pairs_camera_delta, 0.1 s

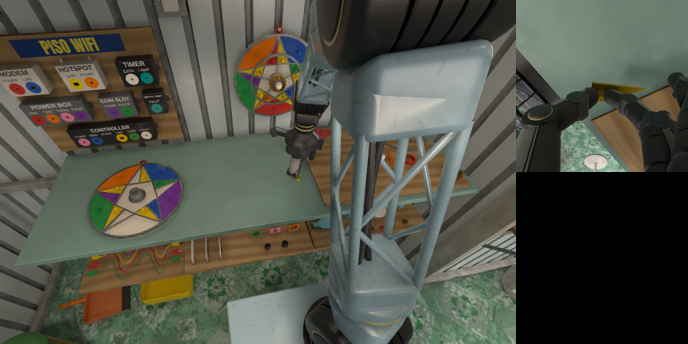R 131 -5 826, -1 69 73, 41 -66 63, 6, tips 0 -17 175, 30 94 176, 0 12 177, -30 94 176. Base. Camera 724, 0 -66 -75

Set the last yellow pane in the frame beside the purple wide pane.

position x=-60 y=+1 z=+0 rotation rx=-0.2 ry=+3.0 rz=+4.1 grip=-6 thumb thumb_x=+0 thumb_y=+15 thumb_z=-6 index index_x=+0 index_y=+0 index_z=+0 middle middle_x=+0 middle_y=-22 middle_z=-10 ring ring_x=+0 ring_y=+0 ring_z=+0
